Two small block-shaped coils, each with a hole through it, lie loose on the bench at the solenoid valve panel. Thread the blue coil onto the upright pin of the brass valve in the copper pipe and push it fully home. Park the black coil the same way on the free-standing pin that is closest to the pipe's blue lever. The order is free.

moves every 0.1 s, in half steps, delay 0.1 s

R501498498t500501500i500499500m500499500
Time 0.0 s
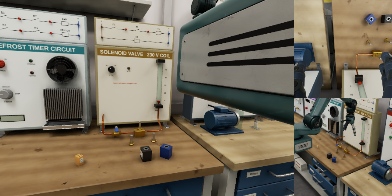C510 R548497398500600500404500472106t500437622i510562623m490562623e562411350

R490506492t500509500i500491500m500491500
R474518483502500501500t500512500i500488500m500488500
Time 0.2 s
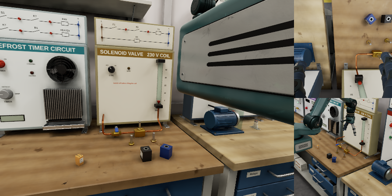C510 R548497398500600500404500472106t500437622i510561623m490561623e562411350

R454532472504500501500t500511499i500489499m500489499
R436546464506500502500t500508499i500490499m500490499
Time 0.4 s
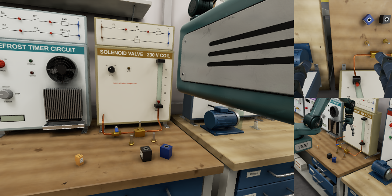C510 R544500396500600501404500472092t500446623i510552624m490552624e560411350

R425556458506500502500t500507500i500489500m500489500
R424562456504500501500t500506500i500495500m500495500
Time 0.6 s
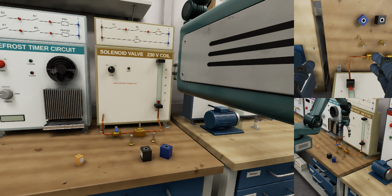C510 R536506392499600503404500472081t500451622i510547623m490547623e556411350

R425566458504500501500t500506500i500495500m500495500
R429570459506500502500t500505500i500499500m500499500
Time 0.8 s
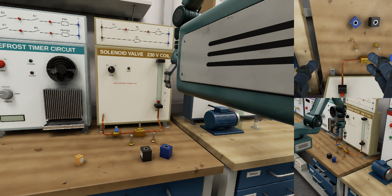C510 R527513387499600504404501472074t500455622i510543623m490543623e550413351

R435574461505500504500t500502501i500493500m500493500
R436578464505498504500t500499500i500498500m500498500
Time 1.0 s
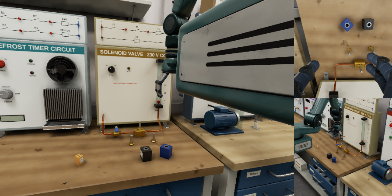C510 R519522383499600506404501472070t500457622i510541623m490541623e542416353

R442582466506498502500t500500499
R448586468506500502500t500511499i500492500m500492500
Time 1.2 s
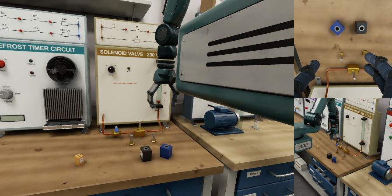C510 R512531379498600508404500472067t500457623i510539623m490539623e533421355

R456588473505500504500t500503500i500501500m500501500
R463588477505500504500
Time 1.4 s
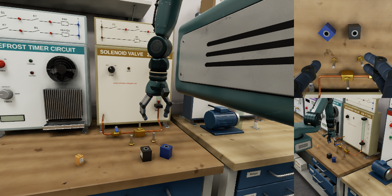C510 R506541376498599510404501471060t500462622i510536623m490536623e525429356

R476574484i500504500m500504500
R487554489504502501500
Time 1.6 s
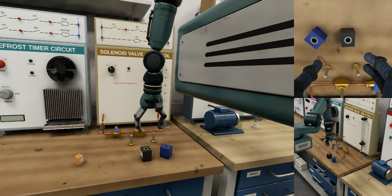C510 R502551374497599512404500471063t500461622i510538623m490538623e521438355

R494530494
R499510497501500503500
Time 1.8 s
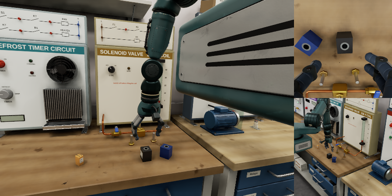C510 R501556373497599513404501472065t500460622i510539623m490539623e520445354

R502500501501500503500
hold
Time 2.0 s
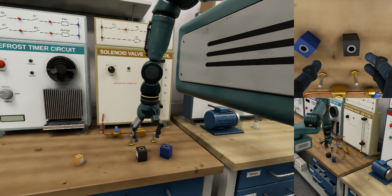C510 R501557373496599513404500472065t500460622i510539623m490539623e520447353

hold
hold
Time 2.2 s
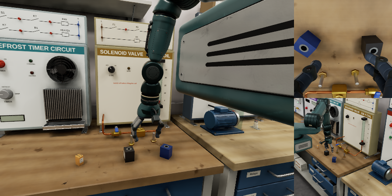C510 R501557373496599513404500472065t500460622i510539623m490539623e521447353

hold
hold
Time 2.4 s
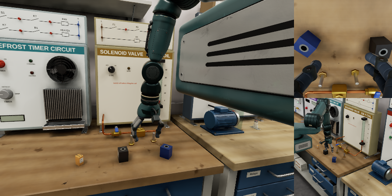C510 R501557373496599513404500472065t500460622i510539623m490539623e521447353

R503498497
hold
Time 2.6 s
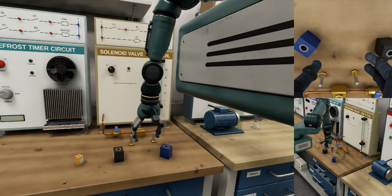C510 R501557373496599513404500472065t500460622i510539623m490539623e521447353

hold
R501498498t500501500i500499500m500499500
R488500498t500505500i500495500m500495500
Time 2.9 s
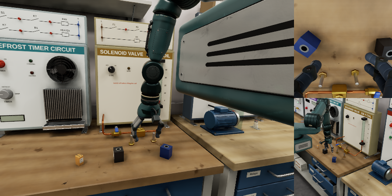C510 R501556373496599513404500472065t500460622i510539623m490539623e521447353

R472502495500498500500
R454504493i500495500m500495500
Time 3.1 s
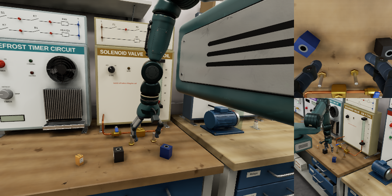C510 R500557373496599513404500472062t500461622i510538623m490538623e520447353

R444506492500498500500t500504500i500495500m500495500
R440508490t500504500i500496500m500496500
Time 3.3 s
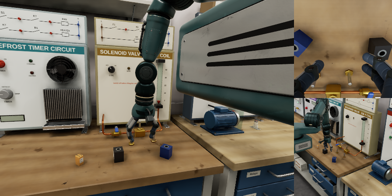C510 R494557372496599513404500471056t500464622i510535623m490535623e515448353

R440508490502498501500t500505499i500496499m500496499
R444514492t500502500i500498500m500498500
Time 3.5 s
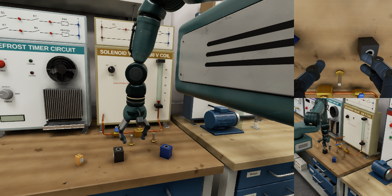C510 R487558371496599513404500470051t500466622i510532623m490532623e510449352

R450522492500498500500t500505500i500496500m500496500
R470538494t500500501i500500501m500500501
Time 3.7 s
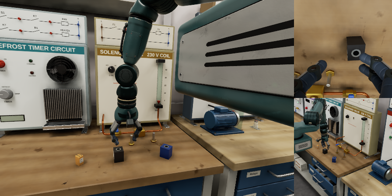C510 R481560371496599514405500470047t500469622i510530623m490530623e505452350

R490550499t500499500i500501500m500501500
R500544500
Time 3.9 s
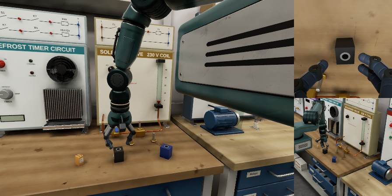C510 R477564370496599513405501469044t500470622i510529623m490529623e502456350

R503530499
R503514499
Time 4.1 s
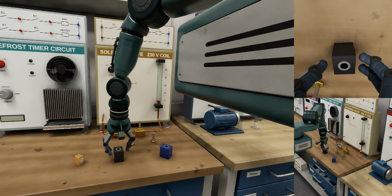C510 R476570370496599513405501469047t500469622i510530623m490530623e501461350

R503502499
hold
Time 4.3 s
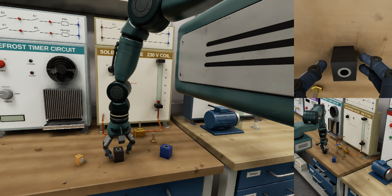C510 R476572370496599513405500469048t500468622i510531623m490531623e501463350

hold
R501500498t500504500i500496500m500496500
R501502498t500505500i500495500m500495500
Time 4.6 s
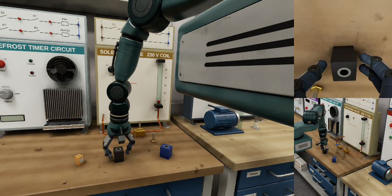C510 R476572370496599513405500469048t500468622i510531623m490531623e501463350

R501502498t500505500i500495500m500495500
R501502498t500505500i500495500m500495500
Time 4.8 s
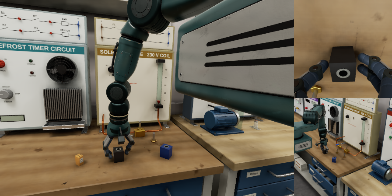C510 R476572370496599513405500469041t500472622i510528623m490528623e501464350

Rt500505500i500495500m500495500
Rt500505500i500495500m500495500
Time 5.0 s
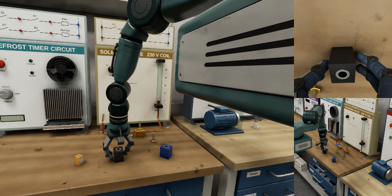C510 R476572370496599513405500469036t500474622i510525623m490525623e500464350

Rt500505500i500495500m500495500
Rt500501500i500495500m500495500
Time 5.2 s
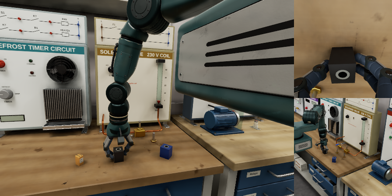C510 R476572370496599513405500469031t500477622i510522623m490522623e500464350

Rt500502500i500499500m500499500
R503496499t500511497i500493498m500493498
R503478497t500521492i500487495m500487495
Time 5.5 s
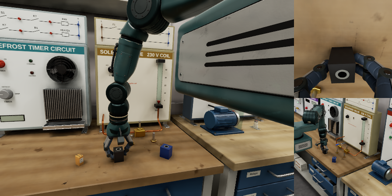C510 R476572370496599513405500469030t500477623i510521623m490521623e500464350

R504456499500498500500t500526488i500481493m500481493
R508432513500494500500
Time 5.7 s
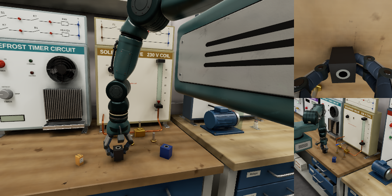C510 R476569370496599513405500469027t500479622i510521623m490521623e501462350

R511418529499490502500i500480493m500480493e527432515
R520428555500490500500e533446528
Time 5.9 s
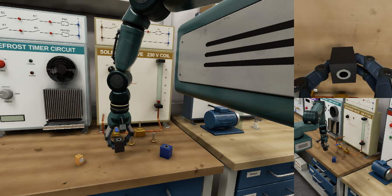C510 R477561372495599513406500466026t500480622i510521623m490521623e502456351

R528448579500490500500e537472542
R530470588500488500500
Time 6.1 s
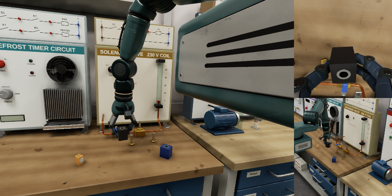C510 R479554379495599513407500462026t500480622i510521623m490521623e506449354

R528484585500488500500
R521492564502488501500
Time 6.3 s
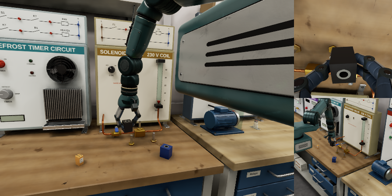C510 R483552392494599512409500457026t500480622i510521623m490521623e512449361

R516496541502490501500
R508496520
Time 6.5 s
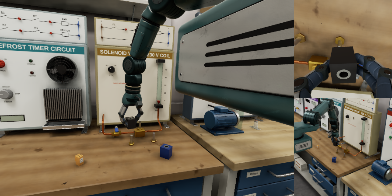C510 R484552396493599512411500455026t500480622i510521623m490521623e513450362

hold
R503498499
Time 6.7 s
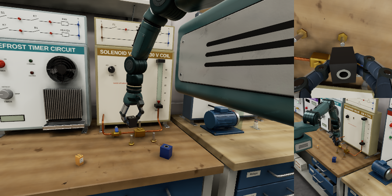C510 R485551398493599512411500453026t500480622i510521623m490521623e514451364

hold
R503500499
R503514499
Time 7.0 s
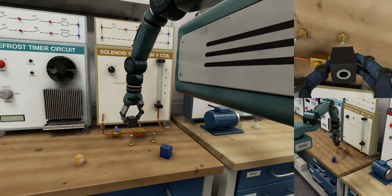C510 R485552398493599512411500454026t500480622i510521623m490521623e514451364

R504530499499500502500
R504536501497500501500
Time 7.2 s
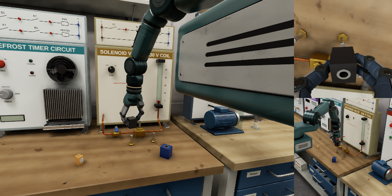C510 R485553398493599512411500454026t500480622i510521623m490521623e514452364

R503534499
R503524499
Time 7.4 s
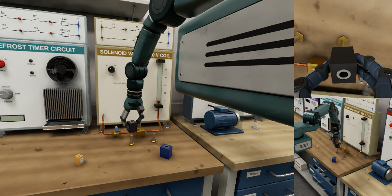C510 R485559398493599511411499454026t500480622i510521623m490521623e514458365

R503514499
R503510499
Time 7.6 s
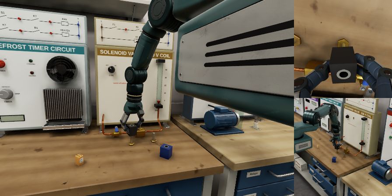C510 R485561398493599511411499454026t500480622i510521623m490521623e513460365

R503510497
R503510497
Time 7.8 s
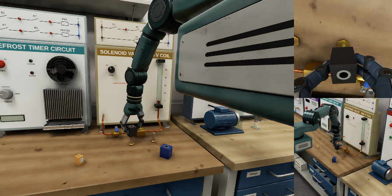C510 R485562398493599511411499454026t500480622i510521623m490521623e513460365

hold
hold
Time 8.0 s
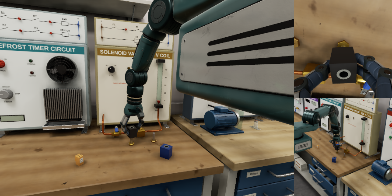C510 R485563398493599511411499454026t500480622i510521623m490521623e513462365

hold
R503496497
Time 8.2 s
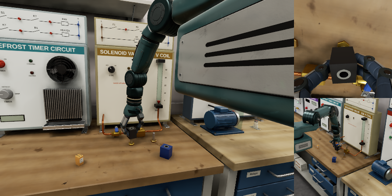C510 R485564398493599511411499454026t500480622i510521623m490521623e513462365

hold
R503502499
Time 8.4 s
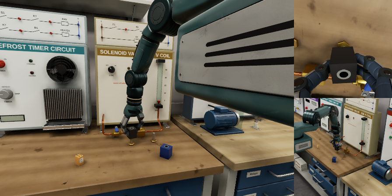C510 R485564398493599511411499454026t500480622i510521623m490521623e513462365

R503510499
R503518499
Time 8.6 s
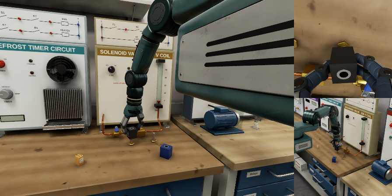C510 R485564398493599511411499454026t500480622i510521623m490521623e513462365

R503522499
R503524499
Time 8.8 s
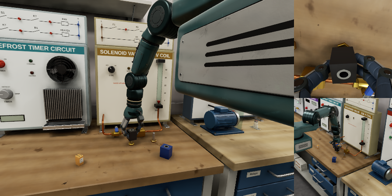C510 R485566398493599511411499454026t500480622i510521623m490521623e513465365

R503522499
R503518499
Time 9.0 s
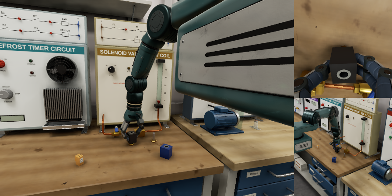C510 R485570398493599511411499454026t500480622i510521623m490521623e513468365

R503514497
R503516499
